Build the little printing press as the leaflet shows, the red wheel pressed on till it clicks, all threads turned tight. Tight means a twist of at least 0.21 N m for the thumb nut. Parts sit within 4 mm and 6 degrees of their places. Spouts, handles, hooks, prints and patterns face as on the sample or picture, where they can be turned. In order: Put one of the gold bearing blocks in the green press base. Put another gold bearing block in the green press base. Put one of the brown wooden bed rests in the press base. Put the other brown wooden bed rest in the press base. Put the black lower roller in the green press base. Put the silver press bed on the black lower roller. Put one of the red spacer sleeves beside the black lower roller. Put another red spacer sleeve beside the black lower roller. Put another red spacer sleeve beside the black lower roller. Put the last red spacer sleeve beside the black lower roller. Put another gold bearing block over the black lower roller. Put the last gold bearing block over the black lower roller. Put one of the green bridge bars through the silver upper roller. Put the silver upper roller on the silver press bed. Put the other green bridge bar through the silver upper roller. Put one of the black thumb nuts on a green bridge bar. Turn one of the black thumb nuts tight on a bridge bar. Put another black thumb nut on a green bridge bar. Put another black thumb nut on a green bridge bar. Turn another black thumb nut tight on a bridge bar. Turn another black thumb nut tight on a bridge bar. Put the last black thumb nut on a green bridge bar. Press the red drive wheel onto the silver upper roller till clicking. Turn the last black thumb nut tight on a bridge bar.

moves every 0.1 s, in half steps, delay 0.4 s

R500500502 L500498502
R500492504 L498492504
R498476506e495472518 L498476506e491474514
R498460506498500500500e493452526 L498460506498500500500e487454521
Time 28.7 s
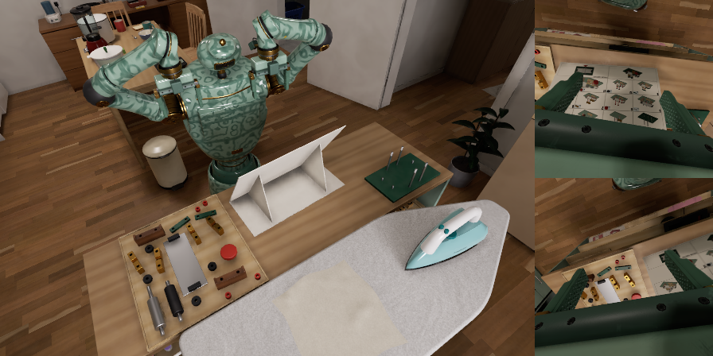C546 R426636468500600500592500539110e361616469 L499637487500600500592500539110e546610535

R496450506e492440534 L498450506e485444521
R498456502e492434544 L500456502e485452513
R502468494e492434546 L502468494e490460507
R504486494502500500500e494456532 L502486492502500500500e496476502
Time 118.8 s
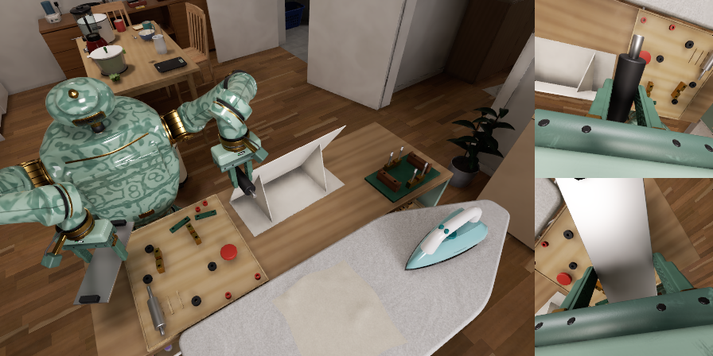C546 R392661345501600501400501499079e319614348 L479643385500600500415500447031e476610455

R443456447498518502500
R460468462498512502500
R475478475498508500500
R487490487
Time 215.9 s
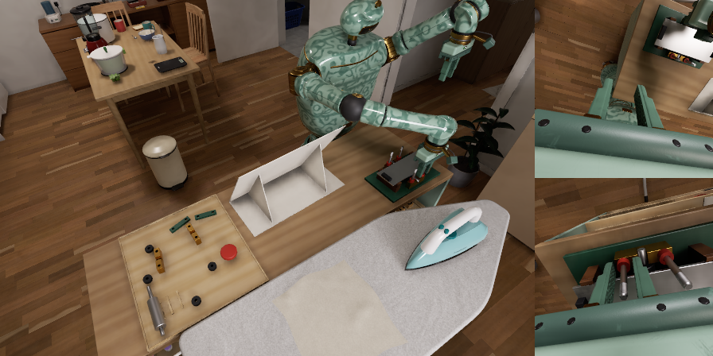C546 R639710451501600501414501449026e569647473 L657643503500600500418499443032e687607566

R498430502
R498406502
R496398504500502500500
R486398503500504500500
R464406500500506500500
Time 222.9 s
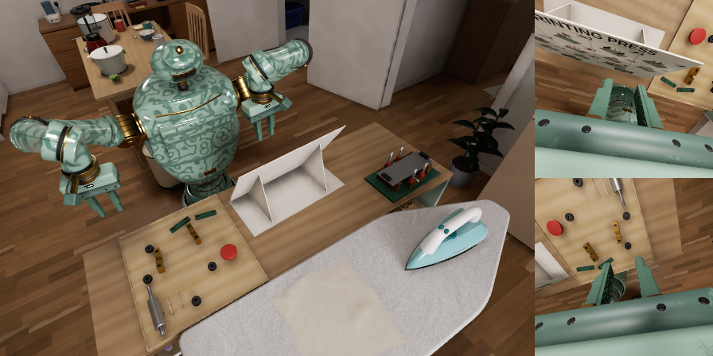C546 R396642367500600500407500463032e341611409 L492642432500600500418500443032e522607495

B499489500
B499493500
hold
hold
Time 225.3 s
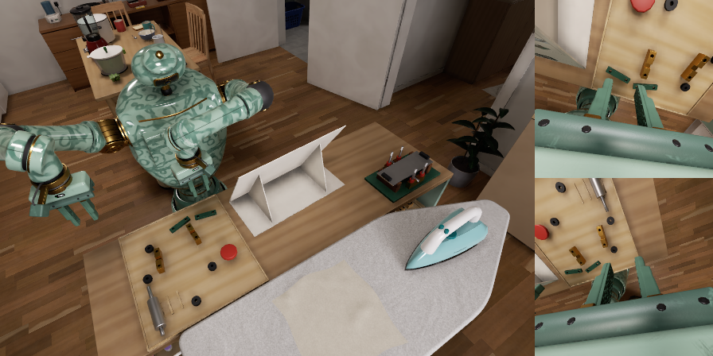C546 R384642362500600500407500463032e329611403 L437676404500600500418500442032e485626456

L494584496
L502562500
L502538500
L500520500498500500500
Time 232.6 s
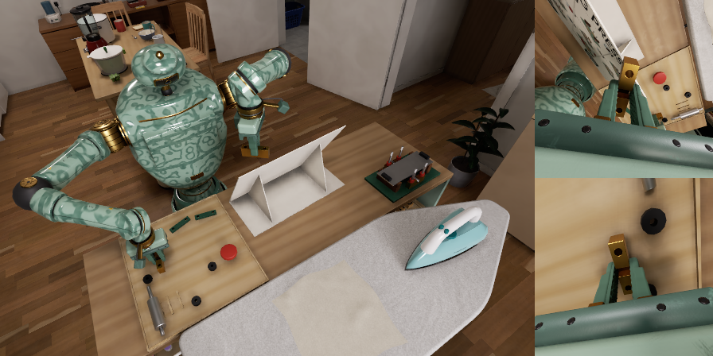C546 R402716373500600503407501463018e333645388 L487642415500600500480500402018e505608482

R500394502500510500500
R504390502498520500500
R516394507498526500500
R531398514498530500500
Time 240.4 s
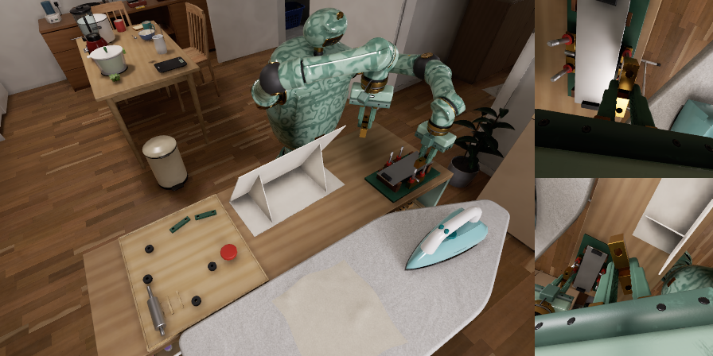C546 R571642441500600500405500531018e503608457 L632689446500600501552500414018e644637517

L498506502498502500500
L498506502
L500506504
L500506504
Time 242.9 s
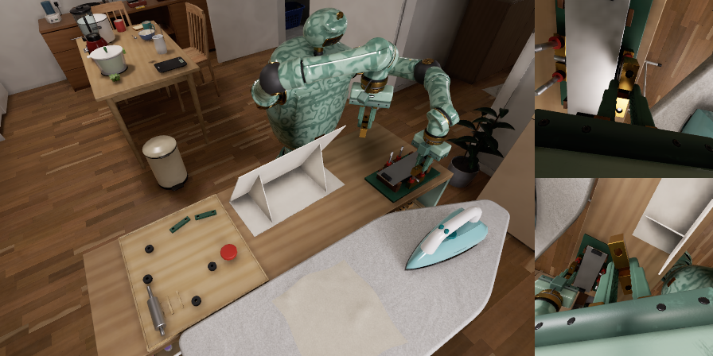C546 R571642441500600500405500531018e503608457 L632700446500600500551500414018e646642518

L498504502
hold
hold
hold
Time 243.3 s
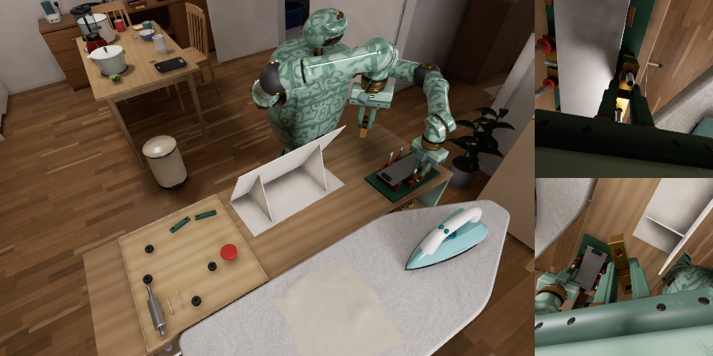C546 R571642441500600500405500531018e503608457 L632706446500600500551500414018e647646517

Re500492506
Re499480516
Re499470526
Re500468530
Re502466532
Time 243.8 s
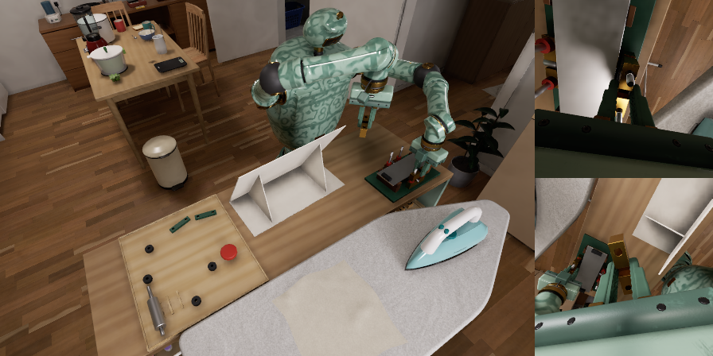C546 R571642441500600500405500531018e503608457 L632706446500600500551500414018e647646517

Re503474526
hold
hold
hold
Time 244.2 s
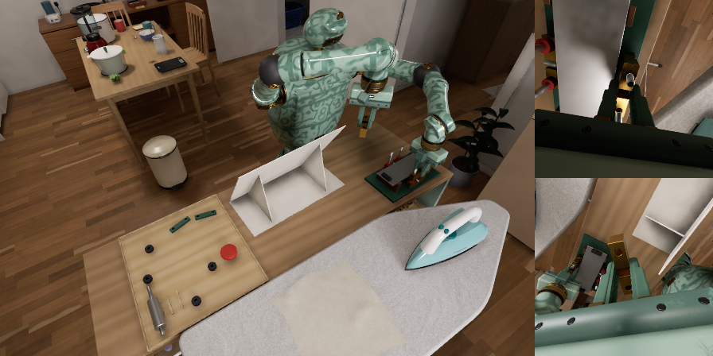C546 R571642441500600500405500531018e503603461 L632706446500600500551499414018e647646517

R498496502 L500498500
hold
hold
hold
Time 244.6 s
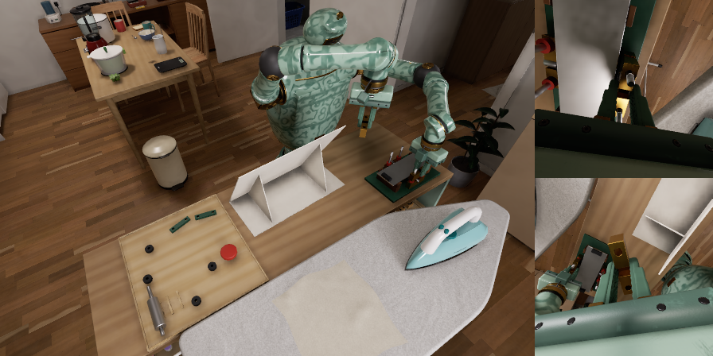C546 R571642441500600500405500531018e503599464 L632706446500600500551500414018e647646517

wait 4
L500498502500500500510
L500498502500498500500
L500486502
L498466502500500500500
L498436502500502500500
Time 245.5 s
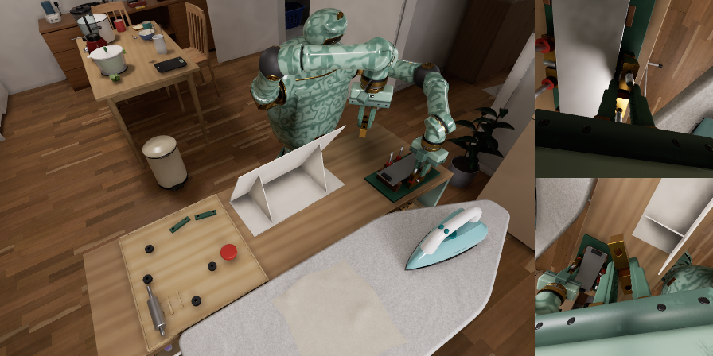C546 R571642441500600500405500531018e503599464 L632706446500600500551500414018e647646517

R500498504 L498412502500508500500
R512504509500504500500 L500402508500520500500
R527514517500510500500 L503404518500530500500
R550528533500516500500 L512414543500534500500
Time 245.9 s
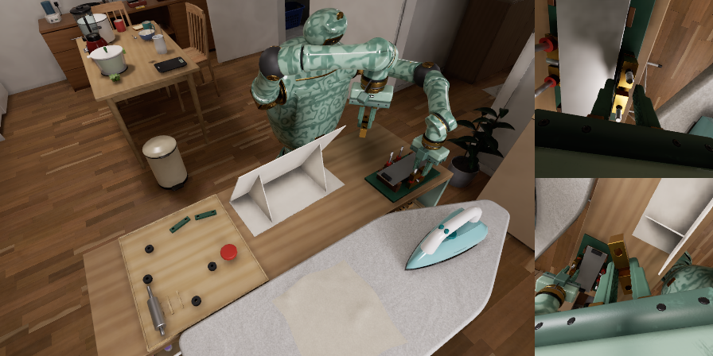C546 R571642441500600500405500531018e503599464 L632703446500600500552500414028e647644517

R570540546500522500500 L516424567500534500540
R579544554500528500500 L520436583500532502540
R583548555500530498500 L521442591502530502540
R581548552502528498500 L521448593502528500520
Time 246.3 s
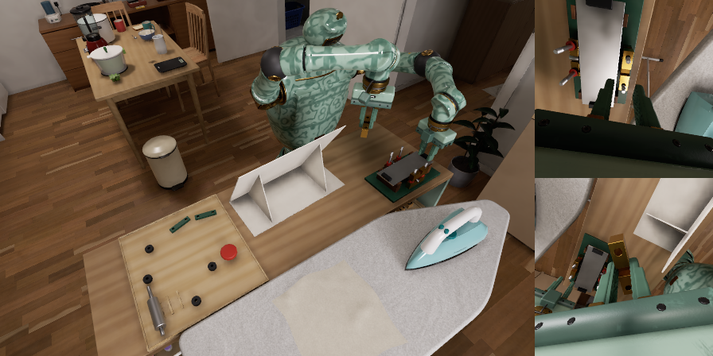C546 R574644443500600500406500534018e505600464 L632684447500600500540500408028e645633519

R581550554502528498500 L521450595502528500500
R583550555500528498500 L523452597502528500500
R583552553500530498500 L523452597500528500500
R577558550500532498500 L523454595500528500500
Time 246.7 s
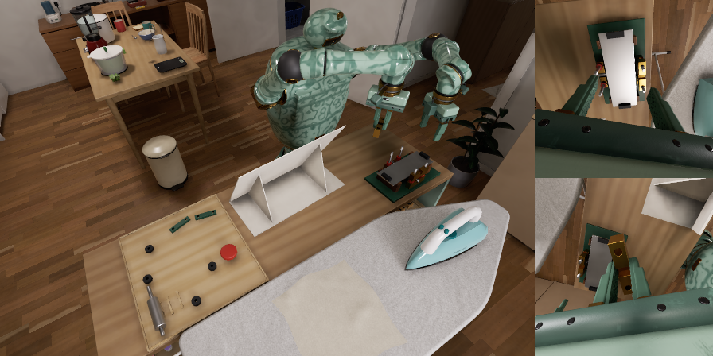C546 R590654453499600500414499551018e518604465 L637669463500600500517500402085e654624533

R570566546500532498500 L521454595502526500500
R548574533500532498500 L521452597502526500500
R525576517500532498500 L521452595502526500500
R510562507500522498500 L519456587502526500500
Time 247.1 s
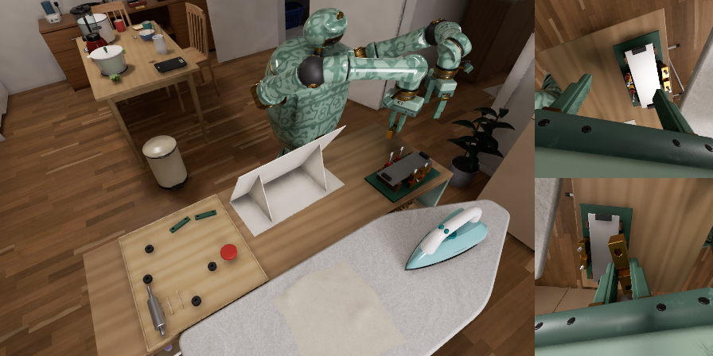C546 R607665464500600502427499568018e534611469 L642659483500600499497499400088e662618552

R502542500500510500500 L516462577502522500500
R498522500 L513472555502516500500
R498508500 L508482534502510500500
L503492518
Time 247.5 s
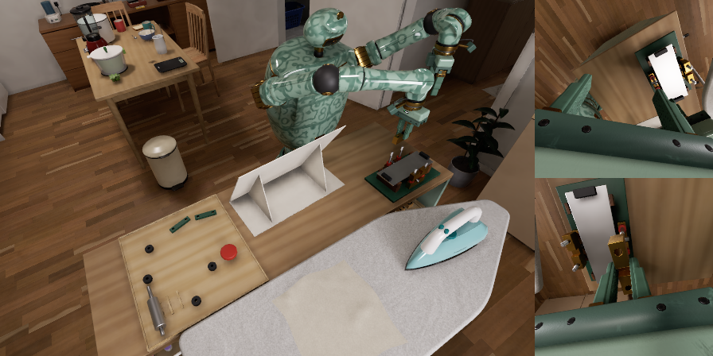C546 R618681471501600502445499583018e545620472 L647649503500600499477499403088e665616570

R498498500
hold
hold
hold
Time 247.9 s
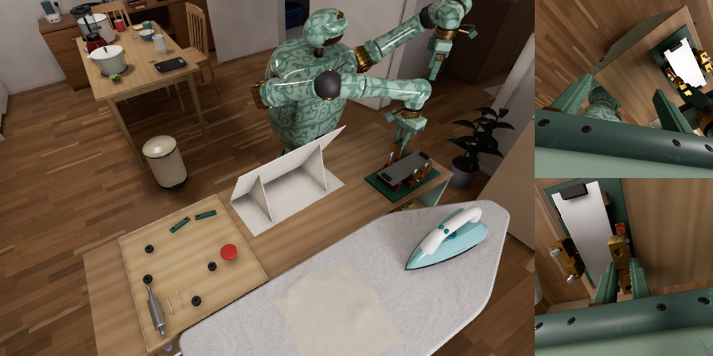C546 R619688471501600502449499586018e546623470 L650643515500600500465500406088e665615581

R498500500
R498504502
R498506502
R496508502
R496508502
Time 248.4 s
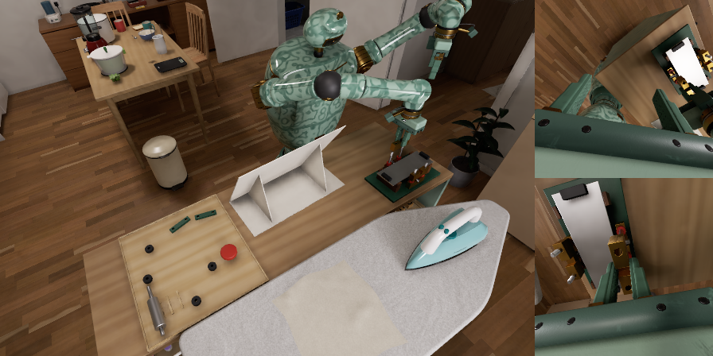C546 R619688471501600502449499586018e546623470 L650642516500600500465500406088e665615582

R498508502
R500508502
R500508502
R498508502
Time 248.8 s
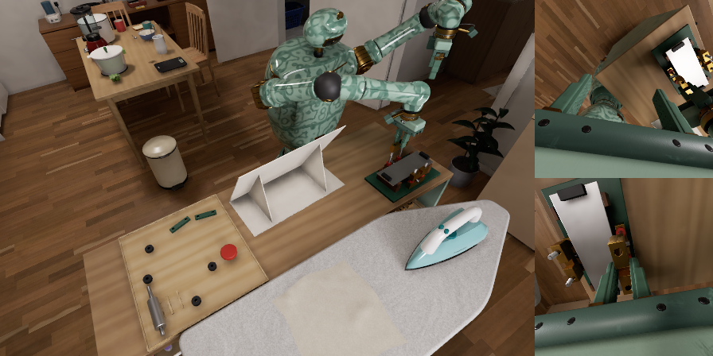C546 R618690471501600502449499586018e546624470 L650642516500600500465500406088e665615581

R498508502
R498508500
R498508500
R498508502
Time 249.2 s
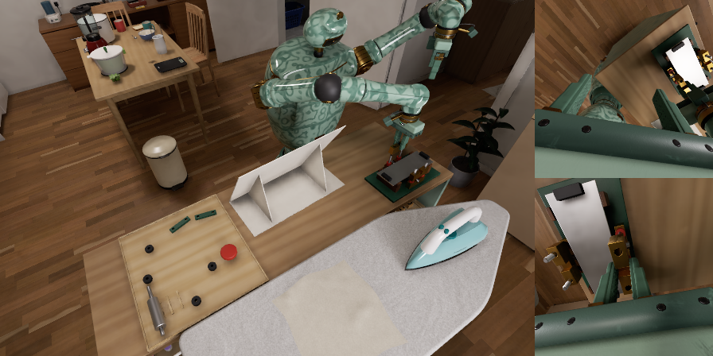C546 R618692471501600502449499586018e546625469 L650642516500600500465500406088e665615581

R498508502
R498506502
R498504500
R500504500
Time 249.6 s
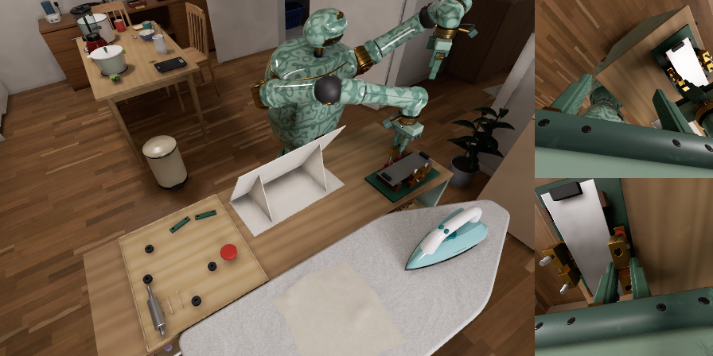C546 R618694471501600502449499586018e546626468 L650642516500600500465500406088e665615581

R500504500500500502500
hold
R500498500
hold
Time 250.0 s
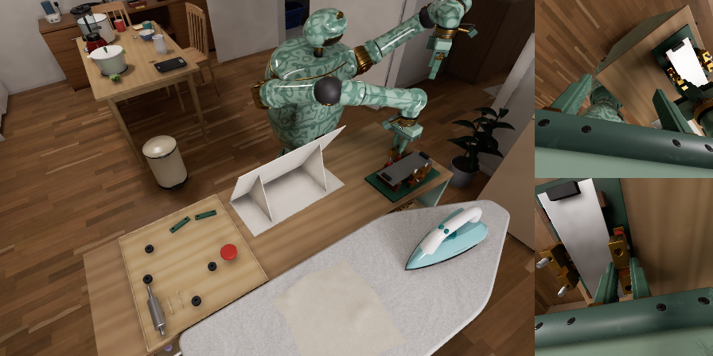C546 R618696471502600502449499586018e546627468 L650642516500600500465500406088e665615581

hold
hold
hold
hold
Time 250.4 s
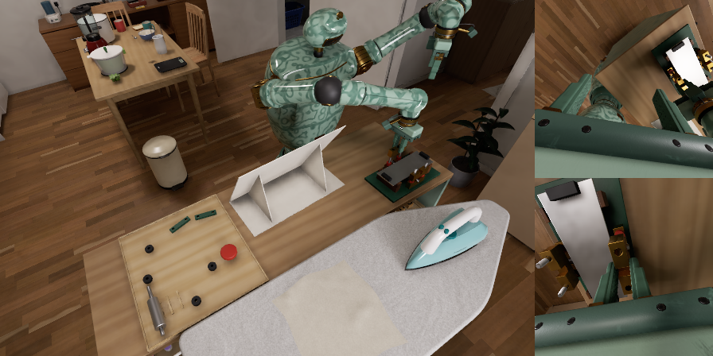C546 R618696471501600502449499586018e546627468 L650643516500600500465500406088e665615581

hold
R500496502
R500498502
R500500502
R500504500
R500504500
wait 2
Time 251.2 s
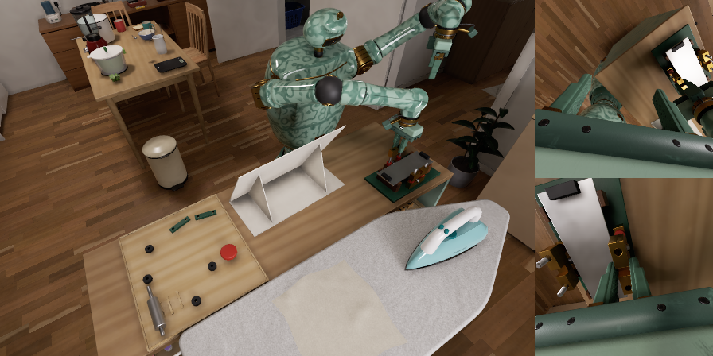C546 R619696472501600502449499586018e546627469 L650642516500600500465500406088e665615581

hold
R498510502
R498522502
R500530502
R500530502
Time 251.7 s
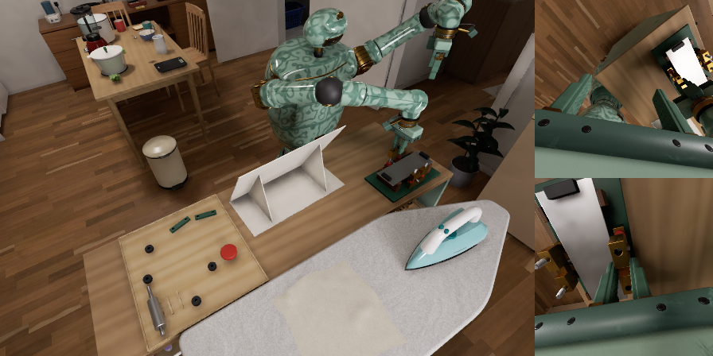C546 R619697471501600502449499586018e547628468 L650642516500600500465500406088e665615581

R500522502
R500514502
hold
hold
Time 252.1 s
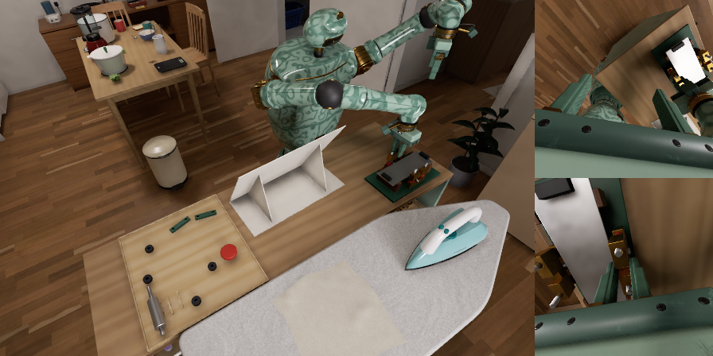C546 R619702471500600502449499586018e547630468 L650642516500600500465500406088e665615581

hold
R500502502500500500510
hold
hold
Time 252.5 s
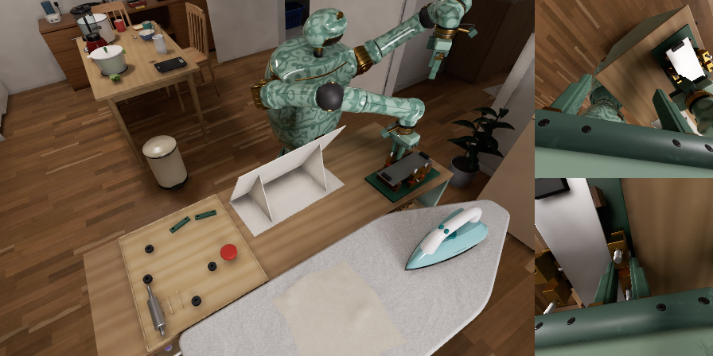C546 R619705471501600502449499586018e547632467 L650642516500600500465500406088e665615581

R498498500
R498490500
R498476500
R500452500
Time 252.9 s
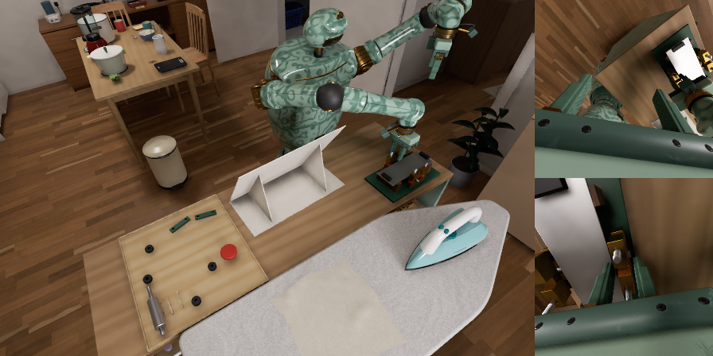C546 R619705472501600502449499586028e548632467 L650642516500600500465500406088e665615581

R500424502500498500500
R496406500500490500500
R490400495500478502500
R473406485500470502500
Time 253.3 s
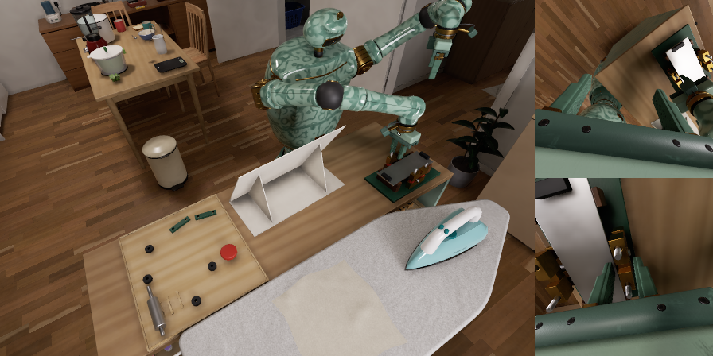C546 R619700472501600502449499586028e547629468 L650642516500600500465500406088e665615581

R450422469500470500500
R430438456500474500518
R421446450500476500500
R419452450500478502500
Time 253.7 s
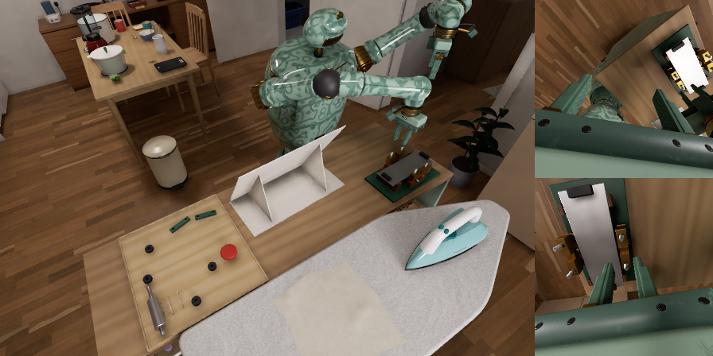C546 R617682471500600502440499580028e545622470 L650642516500600500465500406088e665615581

R419456448500480502500
R417460447500480502500
R415460447500480502500
R415460447500480502500
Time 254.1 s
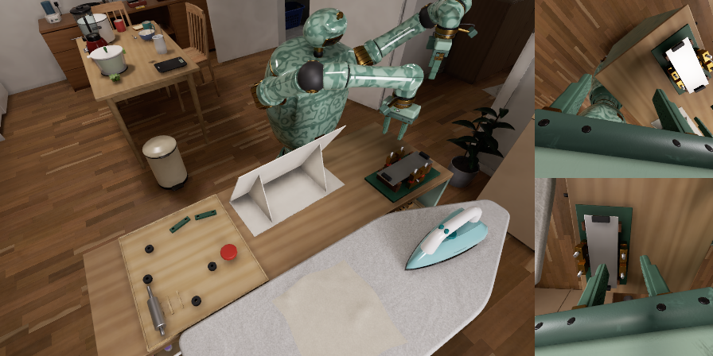C546 R603669461501600501425500567046e532613465 L650642516500600500465500406088e665615581

R417460447500480500500
R417462447500480500500
R417462445498480502500
R417460445498480502500
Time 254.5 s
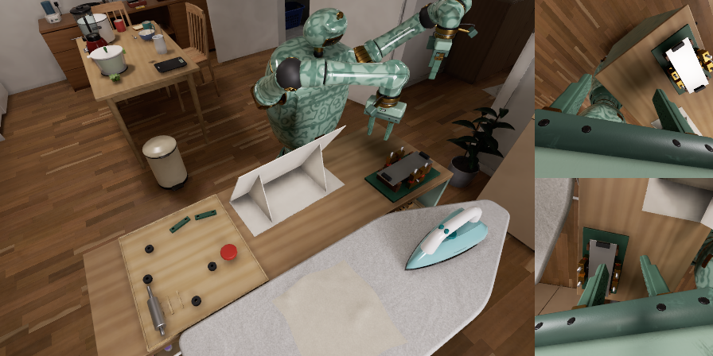C546 R583659449500600501415499553046e511606460 L650642516500600500465500406088e665615581

R419460448500480502500
R421462448500480502500e448502497
R426466452500482500500e454508494
R442474463500486500500e466510494
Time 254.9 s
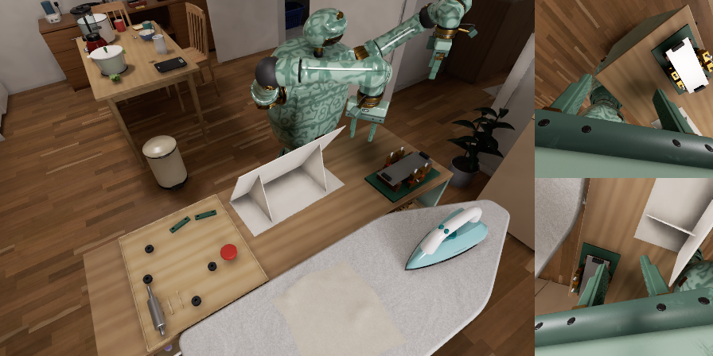C546 R568652439500600501409500541046e500604459 L650642516500600500465500406088e665615581

R461482476498492502500e482504499
R479488487498496502500
hold
hold
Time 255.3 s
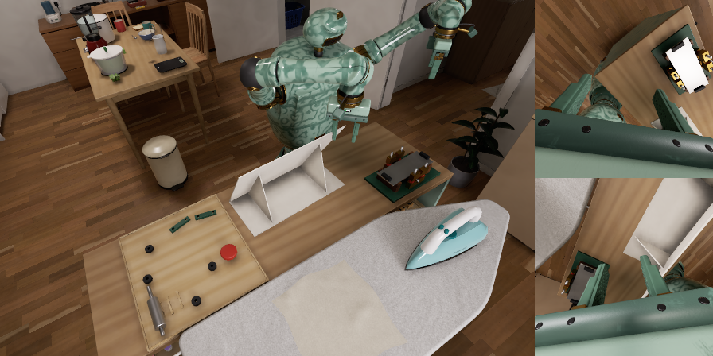C546 R551644427501600501404501527046e487605459 L650642516500600500465500406088e665615581

hold
hold
hold
hold
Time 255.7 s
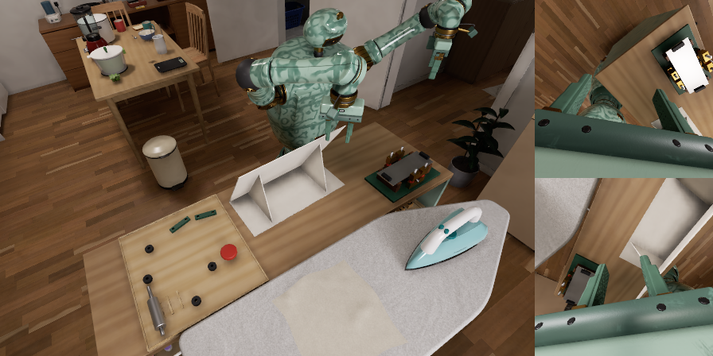C546 R548642426500600500403500526046e485605459 L650642516500600500465500406088e665615581

B500497500
B499491500
B499484500
B498478500
B498472500
B497466500
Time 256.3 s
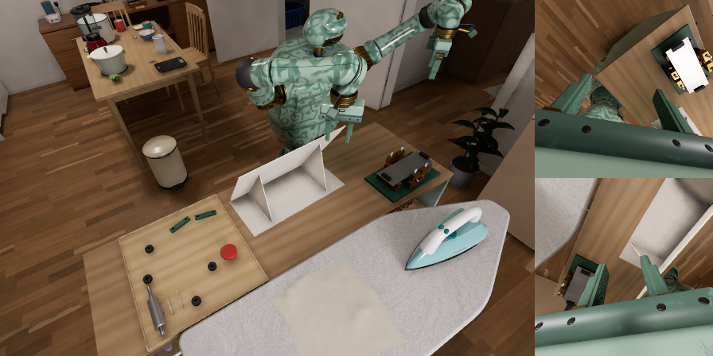C546 R548642425500600500403500526046e485605459 L650643515500600500465500406088e664615581

B497461500
B496456499
B496452499
B496447500
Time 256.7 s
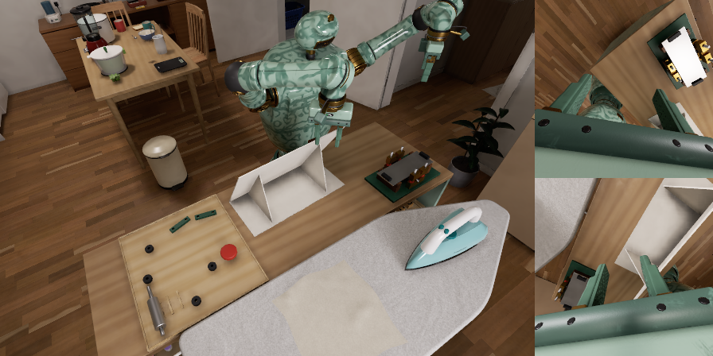C546 R538642421500600500403500526046e477605455 L640643511500600500465500406088e656615578

B496443500
B495440500
B495439499
B495438499
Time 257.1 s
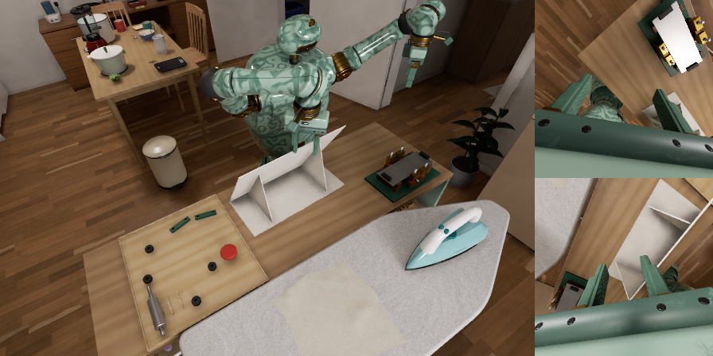C546 R521642413500600500403500526046e460605448 L623642503500600500465500406088e640615570

B495436500
B495436500
B495438499
B495438499
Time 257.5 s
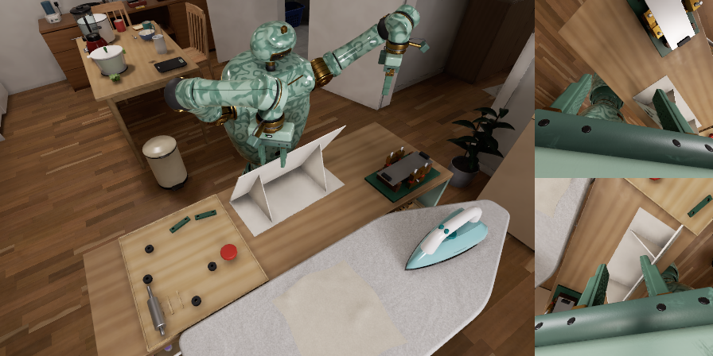C546 R497642402500600500403500526046e438605437 L599642492500600500464500407088e617615559

B495441500
B495443500
B495447500
B496451500
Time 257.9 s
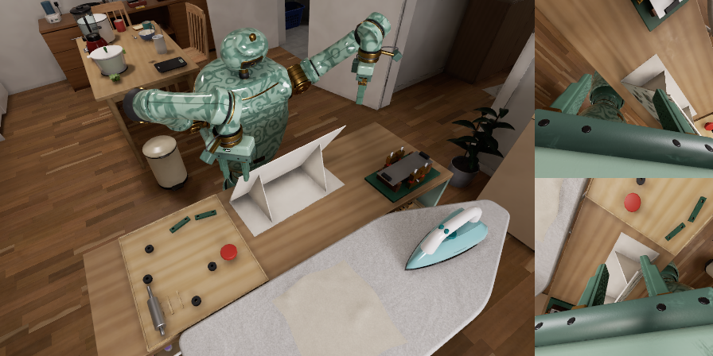C546 R472642391500600500403500526046e413605426 L575642480500600500464500407088e592615547

B497456500
B497459499
B497465499
B497471500
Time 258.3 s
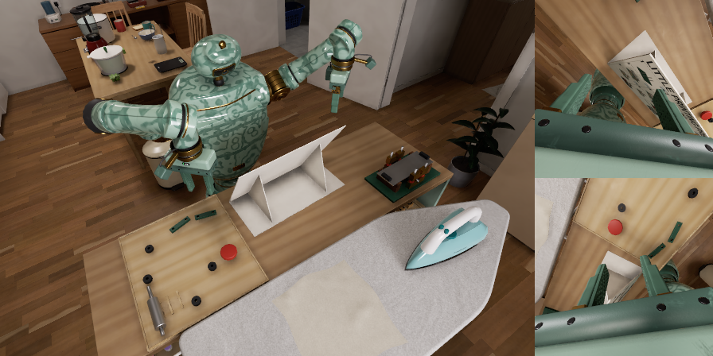C546 R450642381500600500403500526046e391605416 L553642470500600501464501407088e570615537

B498477500
B499483500
B499490500
hold
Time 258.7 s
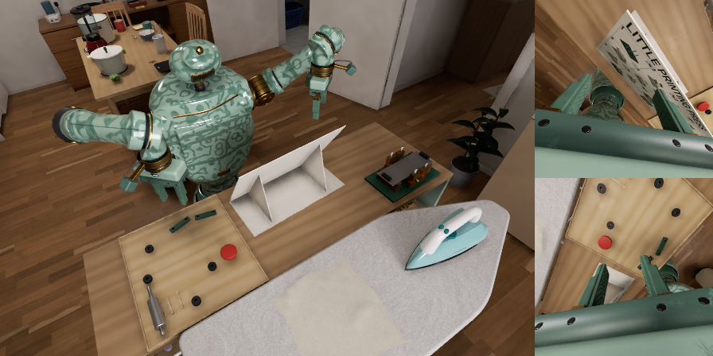C546 R434642373500600500404500526046e372605407 L536642463500600501464501407088e552615528

hold
hold
hold
hold
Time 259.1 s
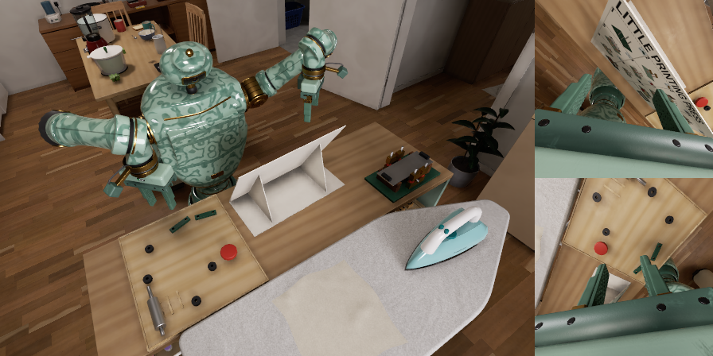C546 R429642371500600500404500526046e368605405 L532642460500600501464501407088e547615526

hold
hold
R495510490500496500500 L486504495500502500500
R487526475500488500500 L469512488500506500500
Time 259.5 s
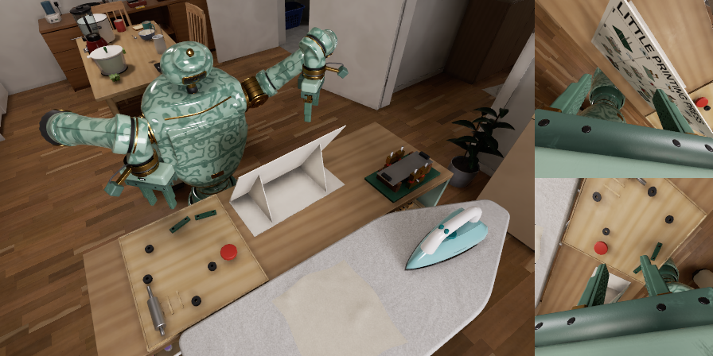C546 R430642371500600500404500526046e367605405 L532642461500600500464500407088e547615527

R476550455500480500500 L443522475500512500500
R469566438500472498500 L422532468500516500500
R466574430502468498500 L410536463500518500500
R464576428502468498500 L406538461500520500500
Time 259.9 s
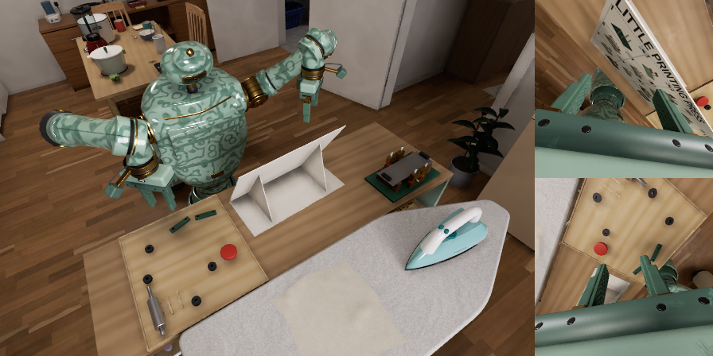C546 R429644370500600500403500524046e367605405 L530643460500600500463500407088e547615526

R464578428500466500500 L406538461500520500500
R464578428500466500500 L406538461500518502500
R466580430500468498500 L406538461500518502500
R466584432500466498500 L406540461500520502500
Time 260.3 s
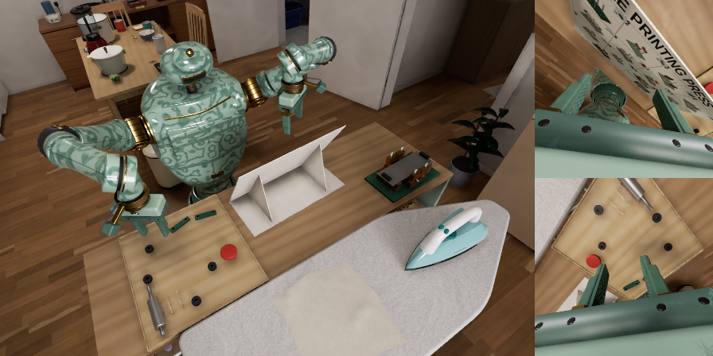C546 R423658357501600501400501504046e365612400 L514650453501600501452501412088e547615516

R469588440500466500500 L406538461500520500500
R477592451500466500500 L406538459498520500500
R486594471500468500500 L406538459498520502500
R495594488500472498500 L404538459498520502500
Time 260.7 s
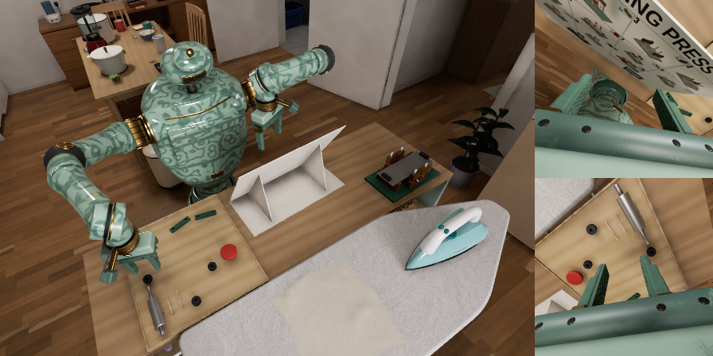C546 R416675341501600503402502479046e365623394 L494658445501600501440501420088e543615499

R498574498500482498500 L406538461500518500500
R500550502498492500500 L404540461500520500500
R500524502498498500500 L406540459498520502500
R500510502 L408540459498520502500
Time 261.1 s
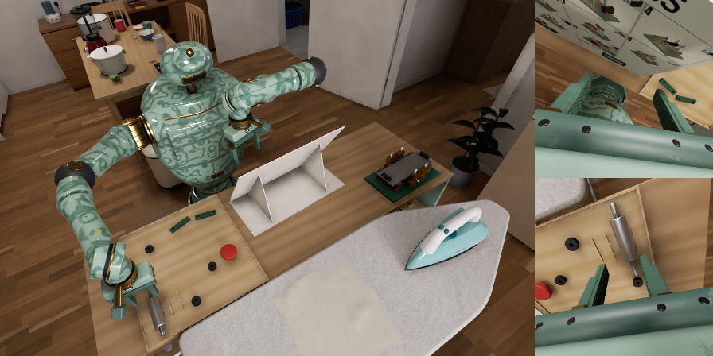C546 R411695332500600504410502456046e368634389 L474667436501600501429501429088e533616481

L410544459498520500500
L412550461498522500500
L418564466498526502500
L431574470498530502500
